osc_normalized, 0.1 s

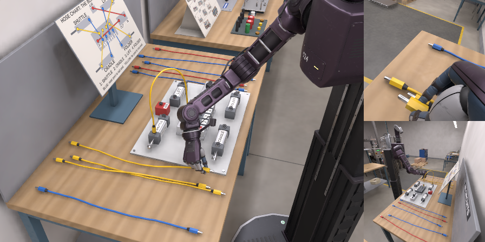R 403 -41 914, -40 15 -90, 49 87 -7, 3, tips 14 28 104, 13 49 105, 6 38 53, -8 36 46, -18 35 42. Base. Camera 656 779 1839, -16 -75 -64, -98 21 -1

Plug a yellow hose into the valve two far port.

[0.000, 0.000, 0.000, 0.000, 0.000, 0.000, 1.00, 0.000, 0.000, 0.000, 0.000, 0.000, 0.000, 0.000, 0.000, 0.000, 0.000, 0.000, 0.000, 0.000, 0.000, 0.000, 0.000, 0.000, 0.000]
